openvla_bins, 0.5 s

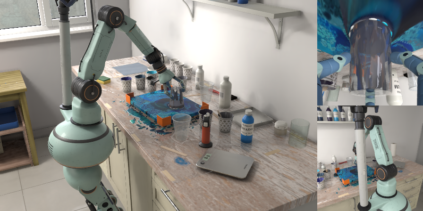R 100 -71 2026, 52 81 28, 55 -57 62, 69, tips 0 -42 146, 38 22 146, -36 21 147. Base. Camera 1800, -2 -91 -41

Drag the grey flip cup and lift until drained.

150 133 116 128 128 128 98 128 128 128 128 128 128 128 128 128 128 128 128
